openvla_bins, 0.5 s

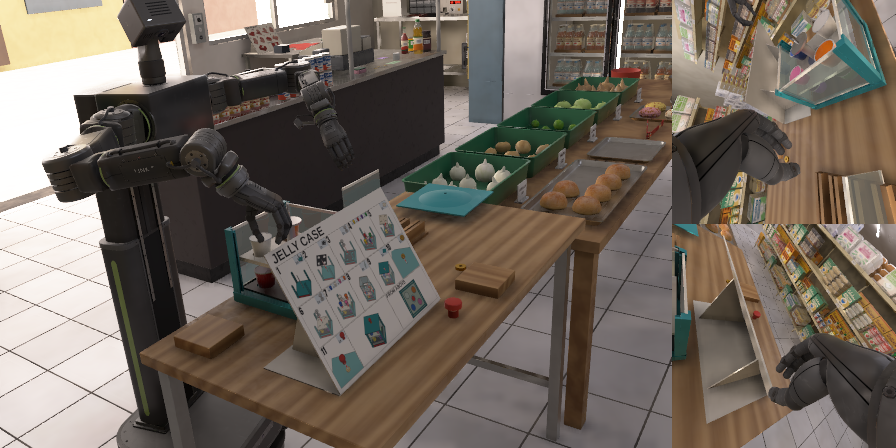R -125 23 1235, 7 93 37, 100 -9 3, 20, tips 12 23 104, 18 56 105, 4 56 106, -10 56 102, -24 57 92. L 15 -164 1780, 43 82 38, -7 -39 92, 20, tips 13 -23 105, 18 -56 106, 3 -56 105, -10 -56 102, -23 -57 92. Base. Camera 763, -8 -93 -37

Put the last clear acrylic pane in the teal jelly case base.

128 128 128 128 128 128 64 128 128 128 128 128 128 128 128 128 128 128 128 128 128 128 151 126 180 119 67 94 65 128 128 128 128 128 128 128 128 128 128 128 128 128 128 128 128 128 128
